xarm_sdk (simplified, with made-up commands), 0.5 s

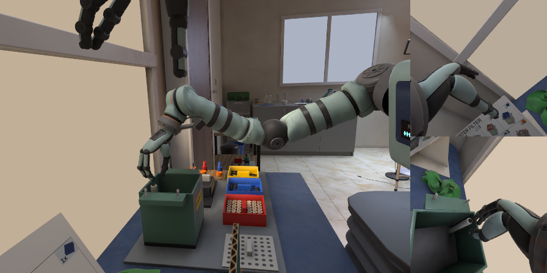R 645 -70 186, -1 1 -100, 72 70 0, 18, tips 12 24 104, 20 55 105, 5 54 105. L 537 241 444, 34 0 -94, -94 0 -34, 81, tips 13 10 103, 18 -89 104, 3 -90 105. Base. Camera 426 501 413, 15 -96 -22, -99 -15 -4
right.set_servo_cartesian([645.1, -69.9, 186.4, 180.0, -0.6, 134.2])
right.set_gripper_position(193)
right.move_thumb(12.3, 23.5, 103.9)
right.move_index(19.8, 54.7, 105.0)
right.move_middle(5.3, 54.2, 104.9)
left.set_servo_cartesian([537.5, 240.8, 444.3, -160.2, 0.0, -90.1])
left.set_gripper_position(850)
left.move_thumb(12.7, 10.3, 103.3)
left.move_index(17.8, -89.0, 104.3)
left.move_middle(3.4, -89.5, 105.2)
base.move(0.0, 0.0, 0.0)

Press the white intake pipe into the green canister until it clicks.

right.set_servo_cartesian([642.7, -68.6, 173.4, 179.8, -0.2, 134.2])
right.set_gripper_position(192)
right.move_thumb(12.2, 23.7, 103.9)
right.move_index(19.8, 54.4, 105.1)
right.move_middle(5.3, 53.4, 104.9)
left.set_servo_cartesian([537.5, 240.7, 444.3, -160.2, 0.1, -90.0])
base.move(-0.1, -0.1, 0.0)
